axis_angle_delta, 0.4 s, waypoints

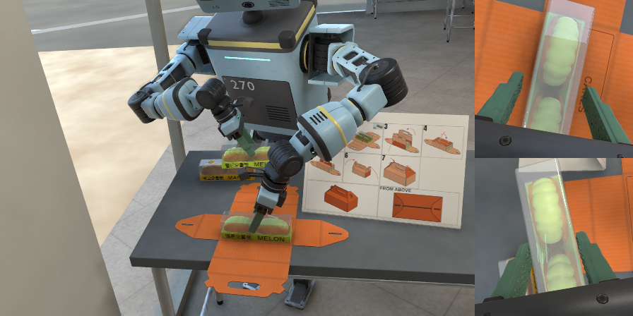R 354 104 159, -21 45 -87, 90 43 0, 50. L 550 215 57, 13 -40 -91, -95 -31 0, 68. Base. Camera 1326 672 732, -74 -47 -47, -50 86 -9

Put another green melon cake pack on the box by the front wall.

right position: 2.4 1.6 -0.1; rotation: 0.00 0.01 -1.00 1.0; gripper: 4.4
left position: 0.1 0.1 2.9; rotation: -0.95 -0.31 0.07 0.1
base: 0.0 0.0 0.0
